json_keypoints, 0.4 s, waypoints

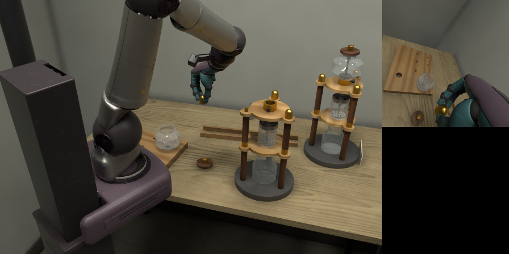R 405 69 306, 0 1 -100, 16 99 1, 14, tips 15 30 124, 24 58 125, 7 60 125, -10 42 56, -22 41 51. Base. Camera -327 -701 848, 56 64 -52, 74 -68 -3
{"arm": {"points": [404.1, 68.3, 426.2, 401.9, 52.6, 306.1, 407.2, 86.3, 306.4], "thumb": [15.1, 30.0, 124.1], "index": [24.2, 58.1, 125.5], "middle": [6.7, 60.1, 125.1], "ring": [-10.5, 42.3, 56.2], "little": [-21.9, 41.5, 50.7]}, "base": [0.0, 0.0, 0.000]}

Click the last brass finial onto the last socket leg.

{"arm": {"points": [448.5, -23.4, 465.4, 447.3, -32.5, 345.3, 450.2, -12.5, 345.5], "thumb": [16.1, 42.3, 121.1], "index": [22.1, 51.6, 123.6], "middle": [6.3, 54.3, 122.9], "ring": [-10.7, 42.5, 56.0], "little": [-21.1, 40.6, 51.3]}}
